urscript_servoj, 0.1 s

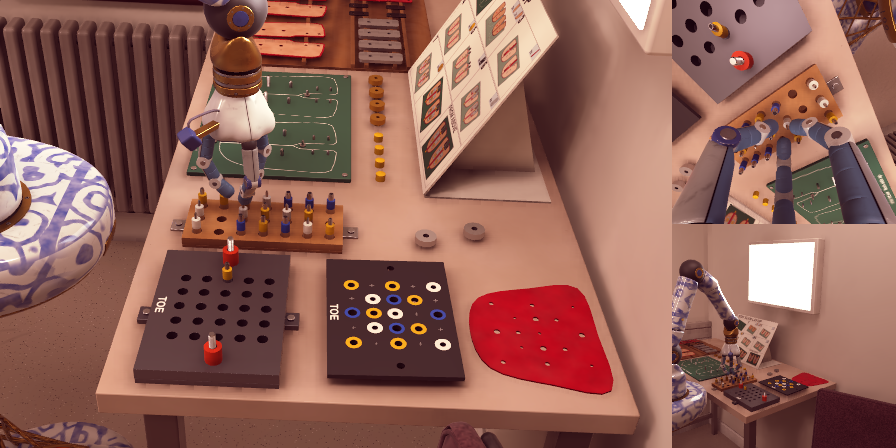R joints -2 15 10 128 -5 38 -100, 401 67 75, 0 0 -100, -43 90 0, 16, tips 0 -16 146, 14 8 146, -14 8 147. Torso joints 531. Base. Camera 513 -882 702, 1 81 -58, 100 1 4
servoj([-0.0305, 0.2539, 0.1818, 2.2255, -0.0786, 0.6671, -1.7444])
rq_move(227)
set_thumb([0.000, -0.016, 0.146])
set_index([0.014, 0.008, 0.146])
set_middle([-0.014, 0.008, 0.147])
set_torso([0.531])
set_base([0.000, 0.000, 0.0000])

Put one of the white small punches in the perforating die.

servoj([-0.0438, 0.3072, 0.1955, 2.2304, -0.0940, 0.6082, -1.7578])
set_middle([-0.013, 0.008, 0.147])
set_base([0.000, 0.000, 0.0001])
